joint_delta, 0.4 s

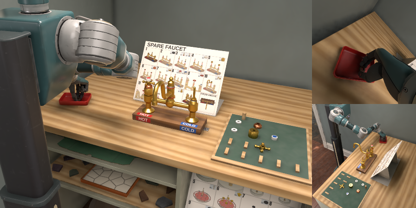R joints 61 -3 -93 74 25 -78 89, 538 188 886, 0 0 -100, 100 -4 0, 17, tips 15 30 125, 24 61 125, 7 62 126, -10 41 59, -21 41 53. Torso joints 805. Base. Camera -636 -498 1512, 87 22 -45, 25 -97 2

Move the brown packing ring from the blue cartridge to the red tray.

R495499498494496505501486t501505499i500498499m500496499r500500500l500500500 B500500500
